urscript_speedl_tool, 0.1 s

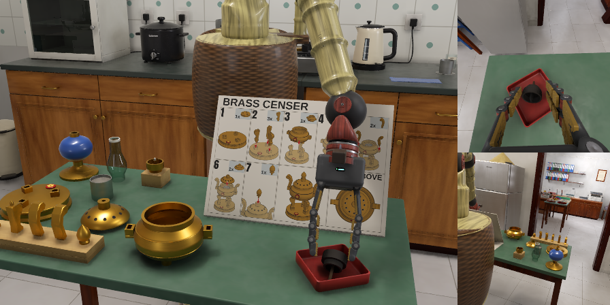R 199 496 790, -14 84 -52, -97 0 26, 58. Camera 551, 0 35 94, 100 0 0

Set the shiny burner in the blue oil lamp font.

speedl(in_tool([0.048, 0.007, -0.088, 0.00, 0.00, 0.00]), a=5)
rq_move(143)
